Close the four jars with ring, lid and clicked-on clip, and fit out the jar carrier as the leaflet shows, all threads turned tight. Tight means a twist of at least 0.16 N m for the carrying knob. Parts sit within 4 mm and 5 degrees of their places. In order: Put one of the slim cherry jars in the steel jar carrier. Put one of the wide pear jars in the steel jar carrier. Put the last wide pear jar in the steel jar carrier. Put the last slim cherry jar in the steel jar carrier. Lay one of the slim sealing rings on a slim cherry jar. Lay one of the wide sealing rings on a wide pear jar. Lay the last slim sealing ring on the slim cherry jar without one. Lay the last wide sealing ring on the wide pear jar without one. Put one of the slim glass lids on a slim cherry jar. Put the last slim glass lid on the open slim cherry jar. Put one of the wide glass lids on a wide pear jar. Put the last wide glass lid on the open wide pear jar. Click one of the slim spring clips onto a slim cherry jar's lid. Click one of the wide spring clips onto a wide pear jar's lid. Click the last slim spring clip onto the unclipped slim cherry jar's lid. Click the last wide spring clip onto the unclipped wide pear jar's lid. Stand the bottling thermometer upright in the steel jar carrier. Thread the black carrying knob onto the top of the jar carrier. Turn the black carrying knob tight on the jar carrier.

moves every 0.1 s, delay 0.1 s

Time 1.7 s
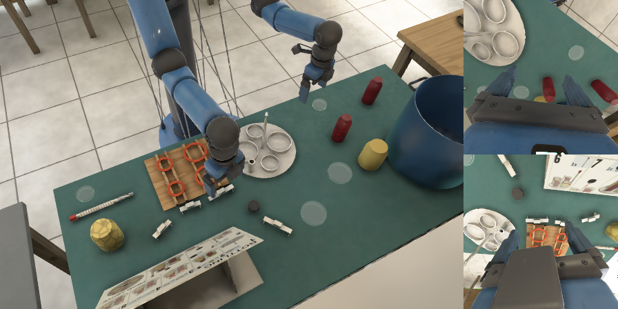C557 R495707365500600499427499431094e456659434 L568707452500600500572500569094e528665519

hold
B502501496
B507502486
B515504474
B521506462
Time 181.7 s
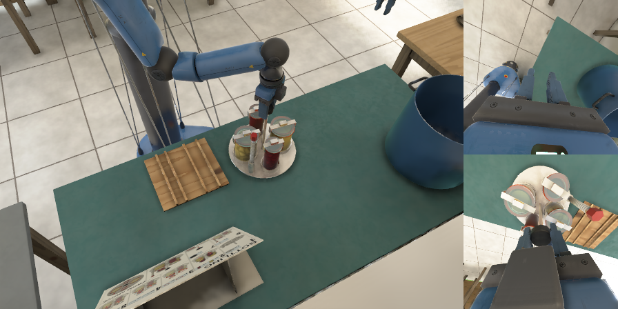C557 R527701426500600499437499422038e451660436 L637680530500600500566500425028e557626529

R502504499500553500500
R502504499500553500500
R501504499500553500500
R501504499500553500500
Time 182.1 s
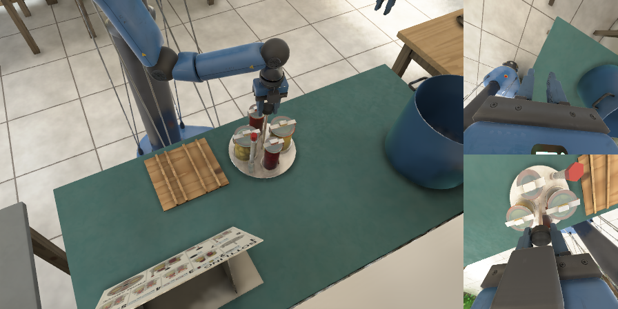C557 R528701426500600500400500491038e451660435 L636680530500600500566500425028e557626529

R501504499500554500500
R501504499500553501500
R501504499500553501500
R501504499500553501500
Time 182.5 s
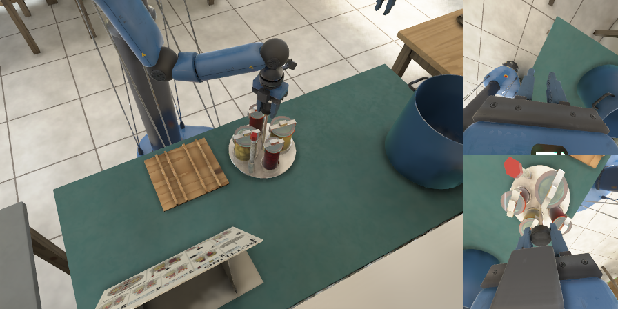C557 R528701426501600500424500565038e451660435 L637680530500600500566500425028e557626529

R501504499500553501500
R500504499500550501510
R500504499500531501500
hold
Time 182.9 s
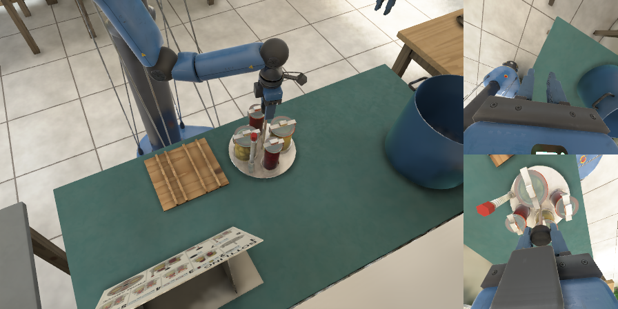C557 R528701426501600500488500599038e450660435 L637680530500600500566500425028e557626529

hold
hold
hold
hold
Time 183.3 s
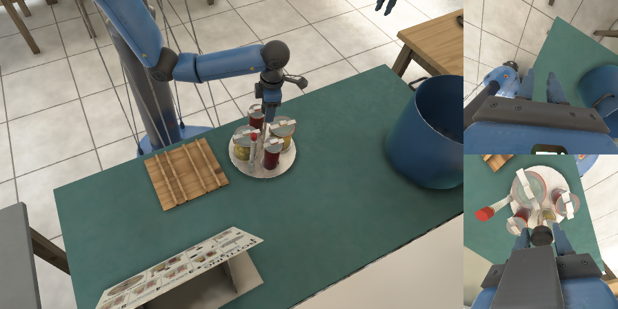C557 R528702426500600500491500600048e450660435 L637680529500600500566500425028e557626529

hold
R500500500500479500500
R500500500500457500500
R500500500500450500500
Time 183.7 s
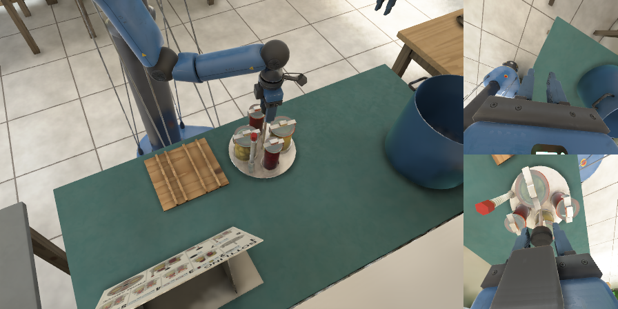C557 R528702426500600500469500595048e451660435 L637680530500600500566500425028e557626529

R500500500501449500500
R500499500501449499500
R500499500500449499500
R499500500500449500500
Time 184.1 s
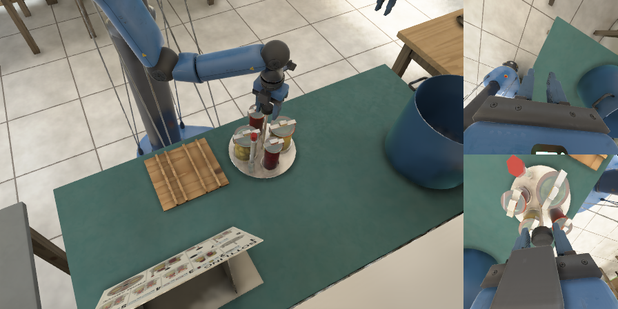C557 R528702426500600500411500546048e451660435 L637680529500600500566500425028e557626529

R500500500500449500500
R500500500500449499500
R500500500500449499500
R500500500500449500500
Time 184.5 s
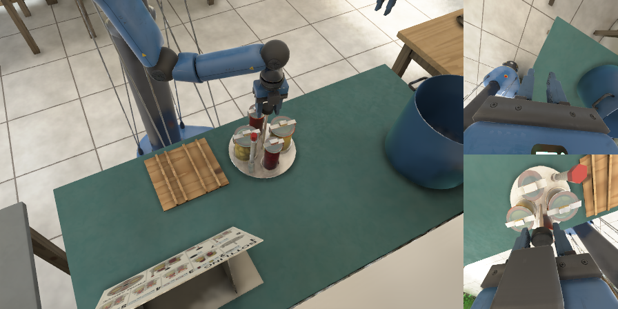C557 R528702426500600500405500470048e450660435 L637680529500600500566500425028e557626529

R500500500500449500500
R499500500501449500500
R499499500501449500500
R500499500500449500500
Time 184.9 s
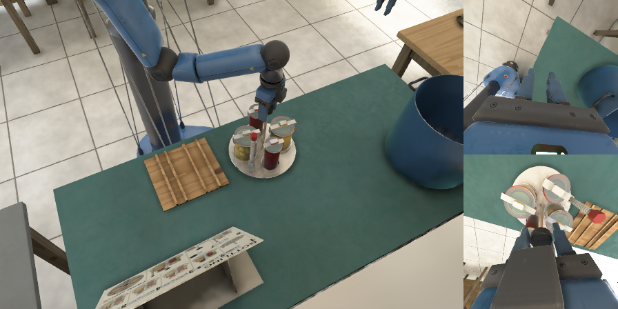C557 R528702426500600501453500412048e451660435 L637680529500600500566500425028e557626529

R500500500500450499500
R500500500500450499500
R500500500500449499500
R500500500500449500500
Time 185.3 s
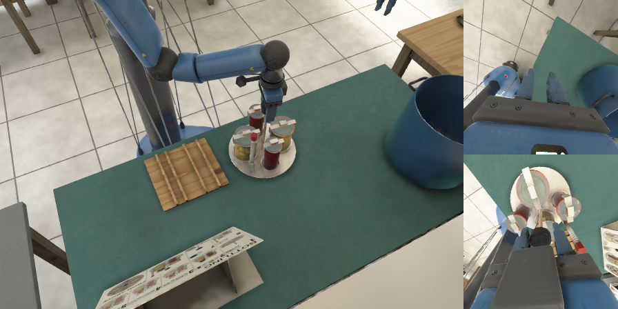C557 R528702426500600500529500404048e451660435 L637680529500600500566500425028e557626529

R499500500500449500500
R500499500500449499500
R500499500500449499500
R499500500500449500500
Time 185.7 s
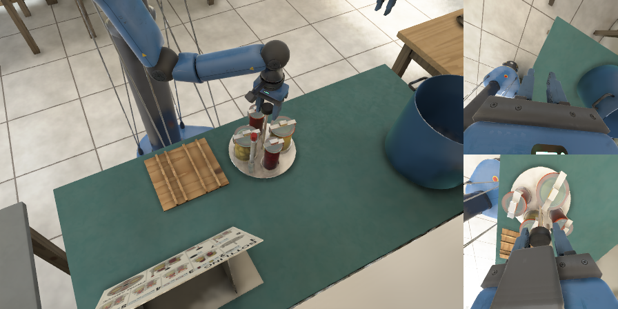C557 R528702426500600500588500452048e451660435 L637680529500600500566500425028e557626529

R499500500500449500500
R500500500500449499500
R500499500500449499500
R500500500500449500500
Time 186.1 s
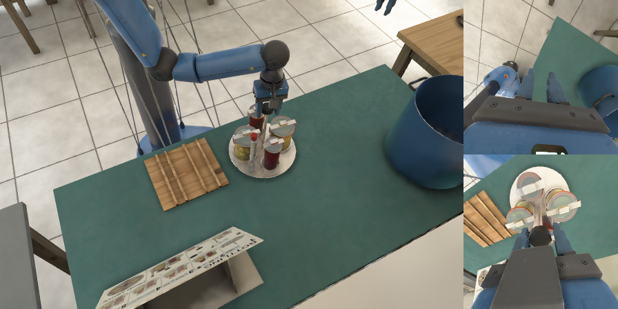C557 R528702426500600500596500528048e451660435 L637680529500600500566500425028e557626529

R500500501500449500500
R500500501500449499500
R500499500501453499500
R499499500500471500500
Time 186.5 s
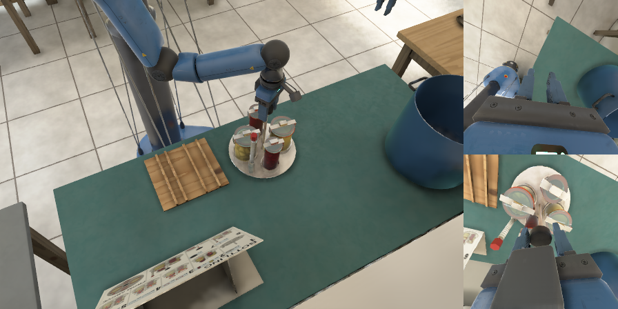C557 R528702426500600500549500587048e451660436 L637680529500600500566500425028e557626529

R499500500500490500500
hold
R500500499500500500460
R500500500500500500460
R500499500500500500460
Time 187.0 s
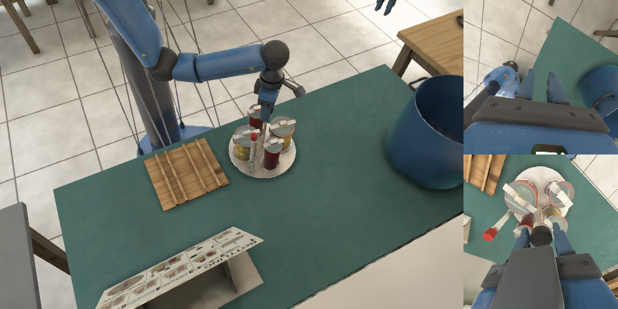C557 R528702426500600500533500594048e451660435 L637680529500600500566500425028e557626529

hold
R500500500500501500461
hold
R500500500500500500500
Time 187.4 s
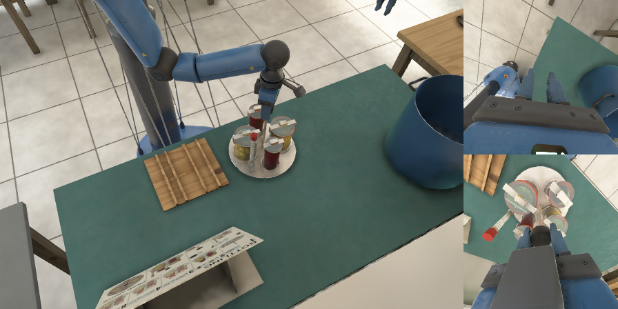C557 R528702426500600500533500594038e451660435 L637680530500600500566500425028e557626529

hold
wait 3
R500500500500522500500
R500500500500543500500
R500500500500550500500
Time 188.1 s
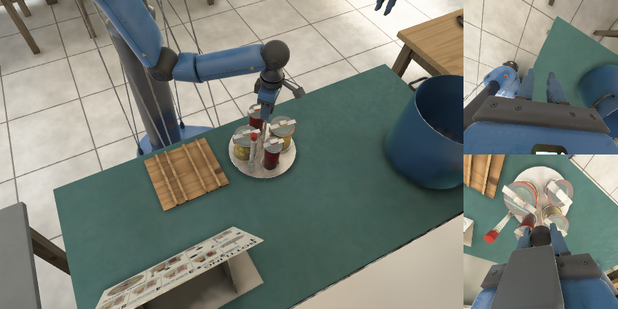C557 R528702426500600500546500589038e451660435 L637680529500600500566500425028e557626529

R500500500500551501500
R500500500500551501500
R500500500500551501500
R500500500500551501500
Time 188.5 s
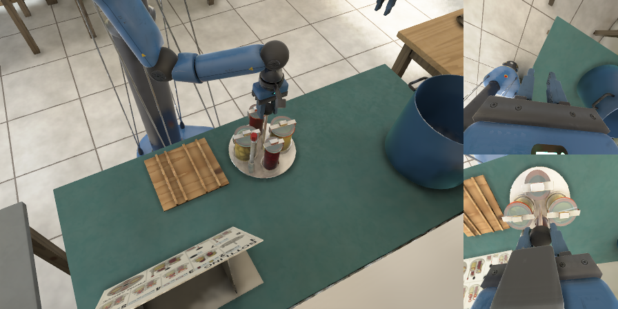C557 R528702426500600500595499532038e450661435 L637680529500600500566500425028e557626529

R501500501500551501500
R501500501500551502500
R501500501500551502500
R501500500500551502500
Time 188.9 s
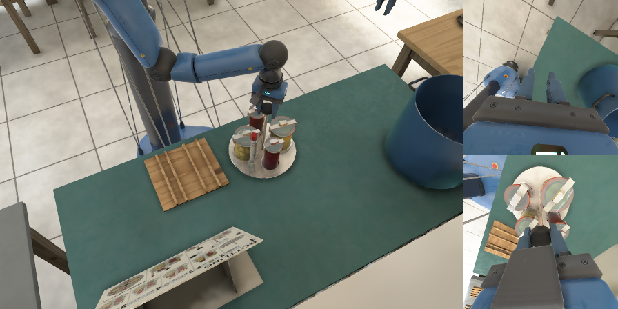C557 R528702426501600500590499455038e450661436 L637680529500600500566500425028e557626529

R502500500501551502500
R502500500501551501500
R502500500501551501500
R502500500501551501500
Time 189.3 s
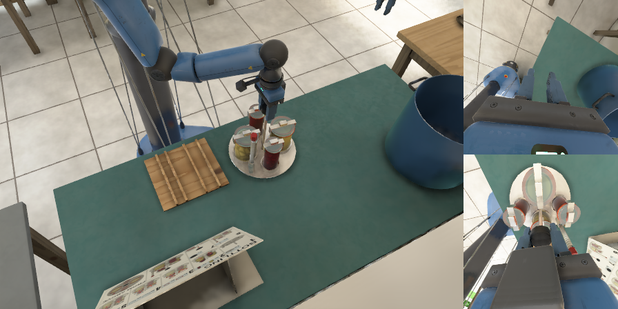C557 R527702426500600499533499405038e450661436 L637680530500600500566500425028e557626529

R503500500501551500500
R503500499501551500500
R503500499501551500500
R503500499500551500500
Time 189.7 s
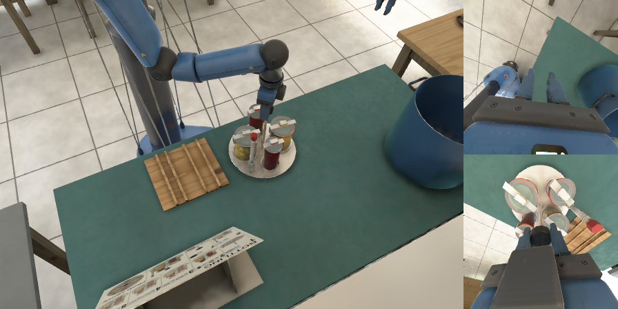C557 R527702426499600500456499410038e450660436 L637680530500600500566500425028e557626529

R502500498500551500500
R502500498500551500500
R502500498500551500500
R502500498500551500500
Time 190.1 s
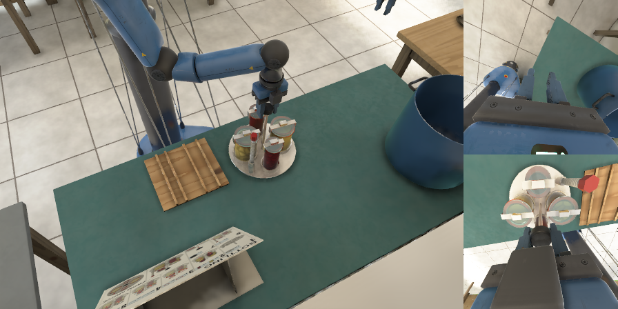C557 R527702426500600500406500467038e450660436 L637680530500600500566500425028e557626529

R501500498499551500500
R501500498499551501500
R501500498500551501500
R501500498500552501500
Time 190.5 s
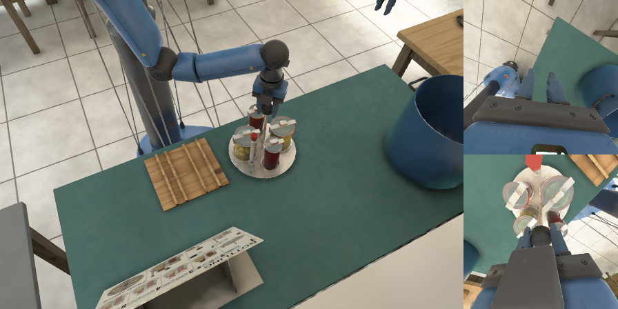C557 R528702426500600500409500542038e450661436 L637680530500600500566500425028e557626529

R500500498500551501500
R500500498500551501500
R500500498500548501510
R500500499500529501500
